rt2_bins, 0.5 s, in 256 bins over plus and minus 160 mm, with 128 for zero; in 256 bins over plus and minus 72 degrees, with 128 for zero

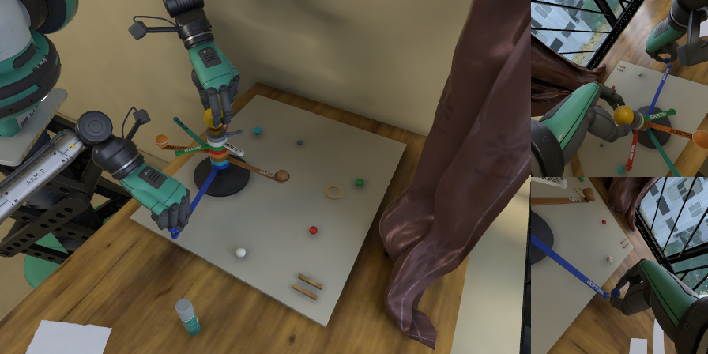R 449 -295 99, -4 -17 -98, 96 -27 1, 8, tips 16 30 124, 15 61 126, 7 44 65, -10 42 57, -21 41 52. L 515 -87 199, 0 0 -100, -57 82 0, 34, tips 15 -21 124, 24 -70 125, 6 -70 124, -10 -43 56, -22 -42 51. Base. Camera 631 -669 641, -1 68 -74, 100 1 0

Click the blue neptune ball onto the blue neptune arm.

0 127 129 119 128 128 128 255 128 128 128 128 128 128 128 128 128 128 128 128 128 128 128 128 128 128 128 128 128 205 128 128 128 128 128 128 127 127 128 128 128 128 128 128 128 128 128 128
